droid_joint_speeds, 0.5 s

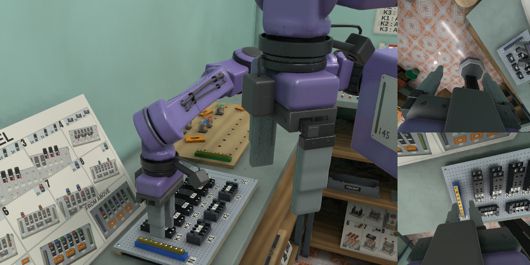R joints 96 9 78 54 -47 -101 116, 620 -50 73, 0 0 -100, -65 -76 0, 26. L joints 155 16 20 74 11 -105 46, 542 250 330, 0 0 -100, 0 -100 0, 94. Torso joints 722. Camera 743 604 549, -26 -88 -39, -96 28 1

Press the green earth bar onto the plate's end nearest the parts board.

[0.13, 0.87, -0.03, 1.05, -0.11, 0.03, 0.12, 0.72, 0.00, 0.01, 0.00, 0.00, 0.00, 0.00, 0.00, 0.00, 0.000]
